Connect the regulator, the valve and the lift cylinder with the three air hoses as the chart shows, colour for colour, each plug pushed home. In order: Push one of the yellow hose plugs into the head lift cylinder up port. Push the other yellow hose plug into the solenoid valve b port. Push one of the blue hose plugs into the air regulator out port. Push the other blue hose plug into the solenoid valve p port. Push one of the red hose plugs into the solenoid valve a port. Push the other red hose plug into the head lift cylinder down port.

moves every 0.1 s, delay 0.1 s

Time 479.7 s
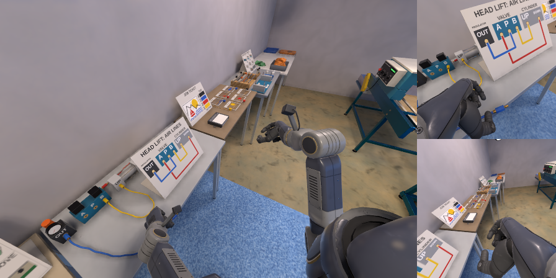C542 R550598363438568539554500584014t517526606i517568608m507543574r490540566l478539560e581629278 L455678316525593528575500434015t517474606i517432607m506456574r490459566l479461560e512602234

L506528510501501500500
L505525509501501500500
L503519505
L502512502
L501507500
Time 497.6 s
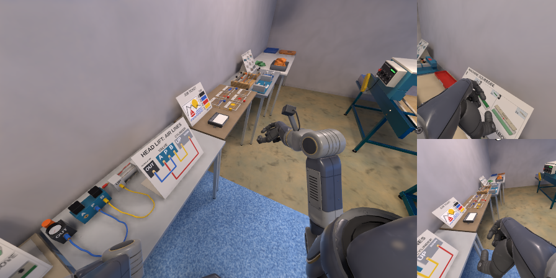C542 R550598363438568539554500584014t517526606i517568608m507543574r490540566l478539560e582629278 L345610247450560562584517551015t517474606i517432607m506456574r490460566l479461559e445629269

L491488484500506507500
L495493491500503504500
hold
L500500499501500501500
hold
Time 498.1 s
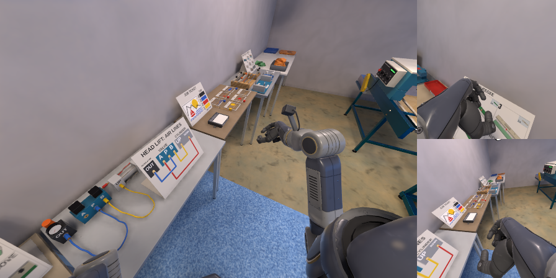C542 R550598363438568539554500584014t517526606i517568608m507543574r490540566l478539560e582629278 L342605242451557566587524543015t517474606i517432607m506456574r490460566l479461559e432631263

hold
hold
hold
L501502499
hold
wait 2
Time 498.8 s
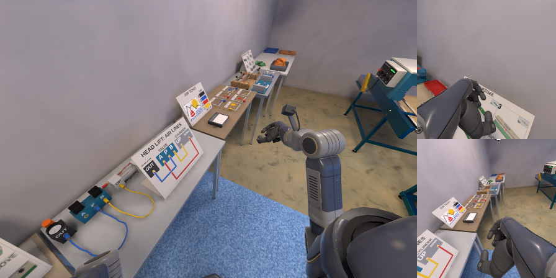C542 R550598363438568539554500584014t517526606i517568608m507543574r490540566l478539560e582629278 L342605242451556566587525543015t517474606i517432607m506456574r490460566l479461559e433631263

Rt501498503i499503504m500500502
Rt501490512i499513514m499501517r500499509l501499503
Rt502477518i501527517m498519539r499507535l502498519
Rt498468513i504528511m498552546r496538552l498517543
Rt497473504i505521502m499555531r498563542l493553542
Ri503510499m500541510r499550519l490562521
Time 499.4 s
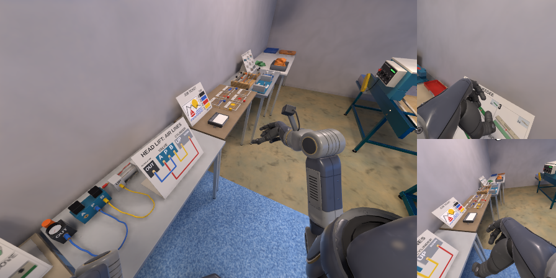C542 R550598363438568539554500584075t517498625i519599626m504577622r489560615l478545595e582629278 L342605242451556566587525543015t517474606i517432607m506456574r490460566l479461559e433631263

Rt499494499m500519500r500531501l494545499
Rr500513498l500517494
Rt500499500i500501500l502506497
Rl501504498
Rl500502499
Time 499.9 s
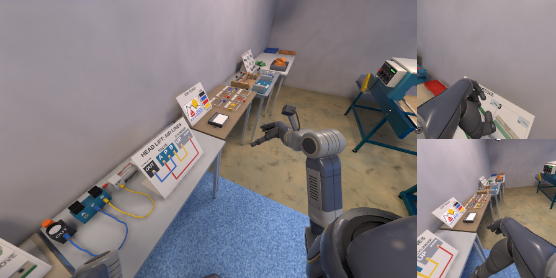C542 R550598363438568539554500584096t515488623i521605624m504606625r487606622l472603603e582629278 L342605242451556566587525543015t517474606i517432607m506456574r490460566l479461559e433631263

Rl500501499 B500500504
B501500511
B501500521
L500502499 B502499531
B502499540
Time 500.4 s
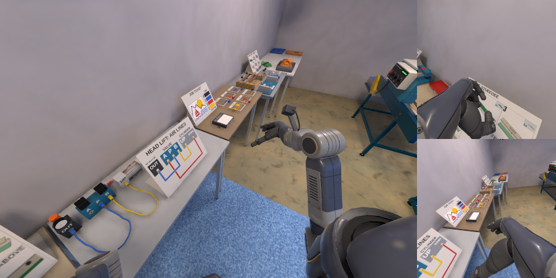C542 R550598363438568539554500584096t515488623i521606624m504606625r487606621l472604602e582629277 L342605242451556566587525543015t517474606i517432607m506456574r490460566l479461559e433631264

B503499548
B503500555
B503500563
B504499568
B505499572
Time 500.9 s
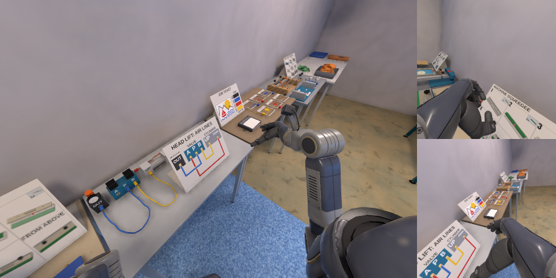C541 R549598363438568539554500584096t515488623i521606624m504606625r487606621l472604602e581629277 L341605242451556566587525544015t517474606i517432607m506456574r490460566l479461559e432631265

B505499576
B504499579
B504499580
B505499580
B505499579
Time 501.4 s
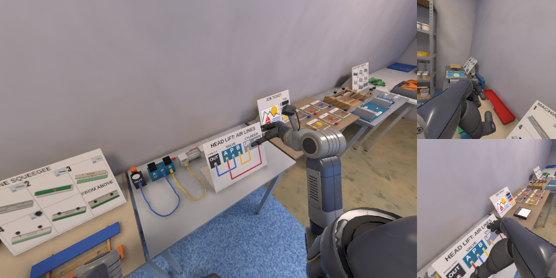C542 R550598363438568539554500584096t515488623i521606624m504606625r487606621l472604602e583629275 L342605242451556566587525543015t517474606i517432607m506456574r490460566l479461559e434631265

B504499577
B504499574
B504499570
B504499564
B503499557
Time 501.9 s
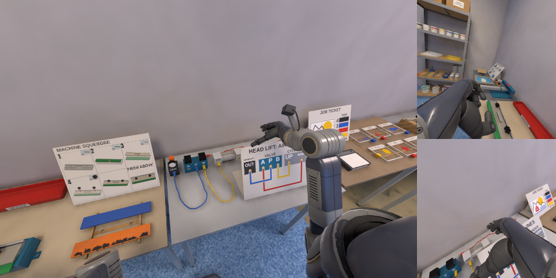C542 R550598363438568539554500584096t515488623i521606624m504606625r487606621l472604602e582629278 L342605242451557566587525543015t517474606i517432607m506456574r490460566l479461559e433631262

B503499550
B503499542
B502500534
B501500524
B501500515
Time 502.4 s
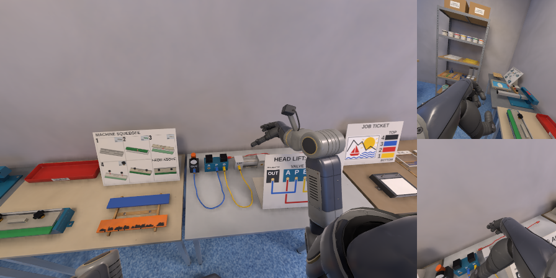C542 R550598363438568539554500584096t515488623i521606624m504606625r487606621l472604602e582629277 L342605242451556566587525543015t517474606i517432607m506456574r490460566l479461559e433631263

hold
hold
hold
hold
hold
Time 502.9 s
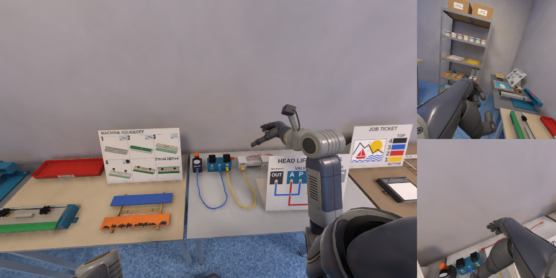C542 R550598363438568539554500584096t515488623i521606624m504606625r487606621l472604602e582629278 L342605242451556566587525543015t517474606i517432607m506456574r490460566l479461559e433631263

R501501499t500501500i500498501m500499500r500499500l500500501
R504502500499499499500t500509501i500487501m500491500r500490500l500494504
R509503500497497499500t500513501i500485501m500488500r500488500l500491505
R517504502494494498500t500515501i500488500m500488500r500488500l500491505
R524506503492492496500t500513500i500490500m500488500r500488500l501490504
R529507504490490495500t499513500i500488500m500488500r500488500l501490503
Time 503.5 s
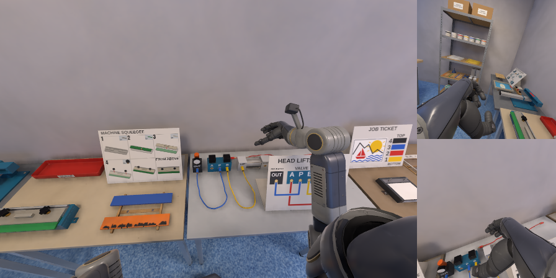C542 R554599363438571533550503587077t516501624i521591625m504595625r488594622l472596607e585627279 L342605242451556566587525543015t517474606i517432607m506456574r490460566l479461559e433631263

R532508504489489495500t500511500i500490500m500488500r500488500l500491501
R532507505490489494500t500505500i500496500m500495500r500495500l500495500
R531505504490489494500t500503500i500498500m500495500r500496500l500496500
R532503504490488493500t500503500i500497500m500499500l500496500e523470513
R532502504491488493500t501516498i500489499m500495499e522468513
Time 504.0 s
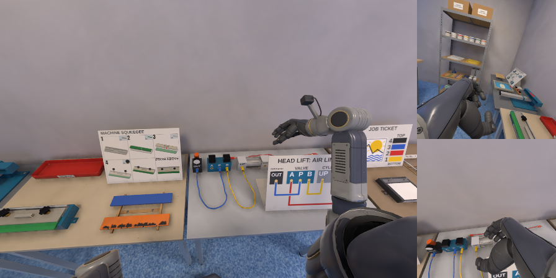C542 R571603365442581505532517593050t515514624i521579626m504581625r488580622l473584609e595616285 L342605242451556566587525543015t517474606i517432607m506456574r490460566l479461559e433631263

R531501505491488492500t500504500i500497500m500498500
R531501505491487492500t500497500i500503500
R530502505491487492500
R530505504492487491500
R530510504493486491500t500498500
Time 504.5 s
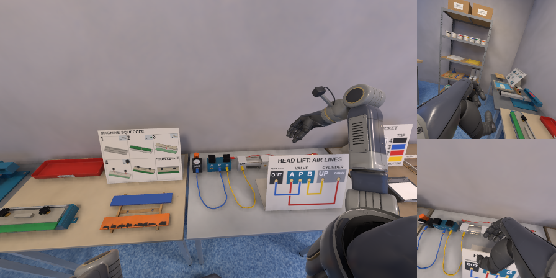C542 R587603367454586480514529595042t515519624i521576625m504577625r488579622l472580609e604599293 L342605242451556566587525543015t517474606i517432607m506456574r490460566l479461559e432631263

R531516504493486491500
R531520505493486491500
R530523505493486490500
R528522504494487490500
R525520503495488492500
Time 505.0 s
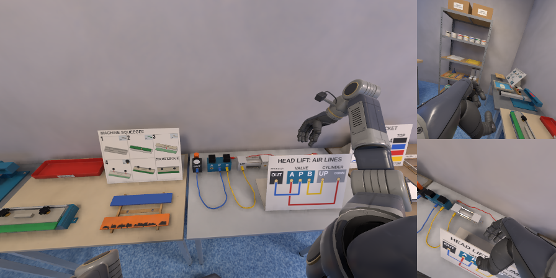C542 R606613370479587456493544590046t515516624i521578625m504577625r488579622l472580609e605587300 L342605242451556566587525543015t517474606i517432607m506456574r490460566l479461559e432631263

R518515502497491494500
R511509501499494496500
R505504499500497497500
R501501498
hold
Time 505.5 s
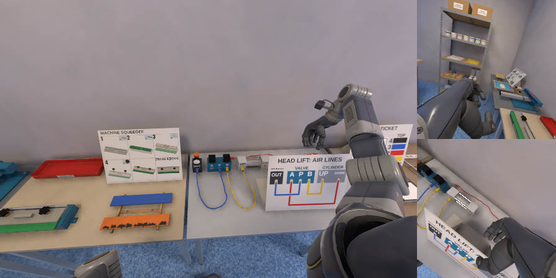C542 R616619371495586449485550585046t515516624i521578625m504577625r488579622l472580609e603582304 L342605242451556566587525543015t517474606i517432607m506456574r490460566l479461559e432631262

R499500499
R499501499t500504500i500496500m500496500r500496500l500496500
R499505496t500505500i500495500m500495500r500495500l500495500
R498510493i500495500m500495500r500495500l500495500
R499515490t500504500i500495500m500495500r500495500l500495500e505510490
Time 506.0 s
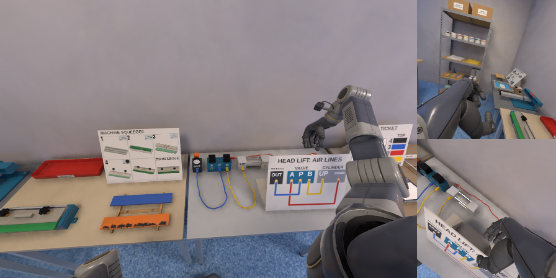C542 R616621370495586449485550585039t515520624i521573625m504573625r488575622l472576609e603583304 L342605242451556566587525543015t517474606i517432607m506456574r490460566l479461559e432631263

R499519488t500503500i500496500m500496500r500495500l500496500
R500519488t500503500l500497500
R500516489t500503500i500498500
R500512492t501514497i500492498m500496499
R499508494t500503500i500498500m500499500
